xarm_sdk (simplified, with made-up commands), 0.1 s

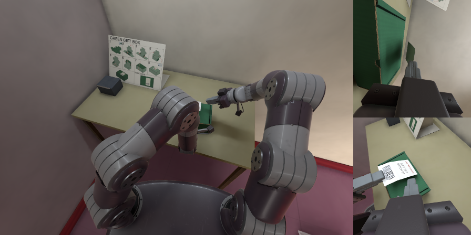R 560 -112 160, 34 67 -66, 89 -45 0, 0. L 497 -31 153, 98 -9 -18, 18 -2 98, 0. Base. Head 6 53. Camera 16 6 719, 60 6 -80, 10 -100 0
right.set_servo_cartesian([560.2, -111.5, 159.8, 179.9, -48.8, 63.5])
right.set_gripper_position(0)
left.set_servo_cartesian([497.1, -30.7, 152.6, 100.5, 0.1, 84.8])
left.set_gripper_position(2)
base.move(0.0, 0.0, 0.0)
head.move(5.6, 52.8)

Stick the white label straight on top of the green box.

right.set_servo_cartesian([564.1, -110.8, 160.5, 179.8, -48.3, 62.8])
left.set_servo_cartesian([495.9, -43.1, 151.9, 100.4, -0.3, 84.5])
left.set_gripper_position(1)
